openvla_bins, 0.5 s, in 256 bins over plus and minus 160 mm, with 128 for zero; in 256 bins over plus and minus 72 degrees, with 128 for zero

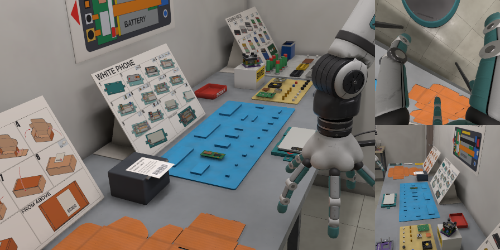R 272 148 791, 6 92 39, -74 30 -60, 158, tips 0 -90 147, 113 -36 129, 53 73 147, -53 73 147, -113 -36 129. Base. Camera 576, -6 -92 -39

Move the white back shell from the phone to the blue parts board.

128 128 128 128 128 128 255 128 128 128 128 128 128 128 128 128 128 128 128 128 128 128 129 95 128
